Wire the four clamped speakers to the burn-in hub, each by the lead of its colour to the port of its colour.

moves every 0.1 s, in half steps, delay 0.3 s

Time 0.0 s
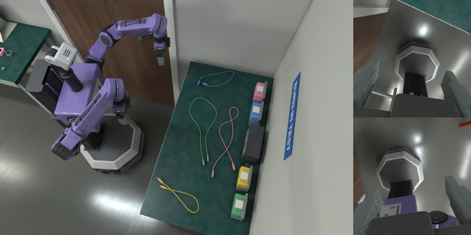C564 R432765389500600499493499400094e374750344 L474763470500600500492500400094e406750496

hold
R500498500 L500498500
R500492500e500492500 L500492500e500492500
R500482500e500482500 L500482500e500482500
R500470500e500470498 L500470500e500468500
R500460500e500460498 L500458500e500458500
R498450500e500450500 L500448500e500450500
R500440500e498442504 L500440500e504448496
R500430500e496436510 L500430500e512452489
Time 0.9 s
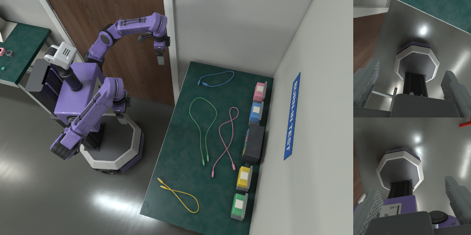C564 R432762389500600499493500400094e374747344 L474760470500600500492500400094e406747496

R500432500e496436508 L500432500e508450492
R500434500e498438506 L500434500e508448494
R498440500e498440502 L500440500e502444498
R500440500e500442502 L500440500e502444500
R500444500e500444498 L500444500e500442502
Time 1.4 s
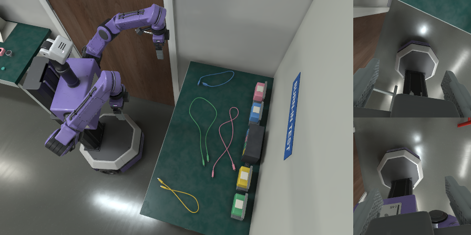C564 R432748389500600499493499400094e374735346 L474747470500600500492500400094e407737495

R500442502e500442500 L500442500e500444500
R500444502e500444498 L500444500e498442502
R500442500e500442500 L500442500e500442498
R500442500e500444498 L500442500e500442500
R500440500e500442500 L500440500e502444498
